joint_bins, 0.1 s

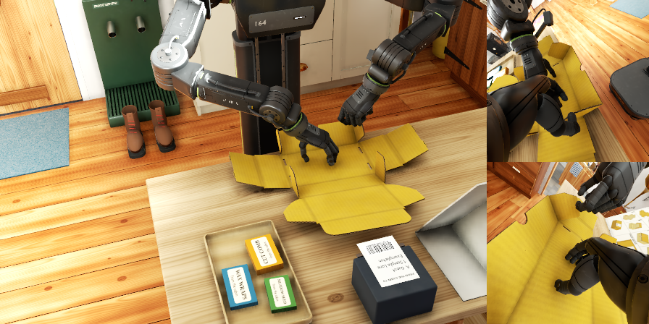R joints 71 30 -88 87 90 -47 -27, 521 -11 14, 0 1 -100, 21 98 1, 44, tips 13 14 103, 17 70 105, 4 71 105, -11 73 102, -24 74 91. L joints 80 41 -88 95 101 -70 -26, 476 109 78, -21 20 -96, -15 96 24, 15, tips 14 -20 91, 14 -58 91, 6 -37 62, -8 -33 56, -18 -32 50. Torso joints 670. Base. Camera 1597 -351 896, -78 11 -62, 19 98 -7

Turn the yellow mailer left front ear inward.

128 128 128 128 128 128 128 159 128 128 128 128 128 128 128 128 128 128 128 128 128 128 128 128 128 128 128 128 128 128 49 128 128 128 128 128 128 128 128 128 128 128 128 128 128 128 128 128 128 128
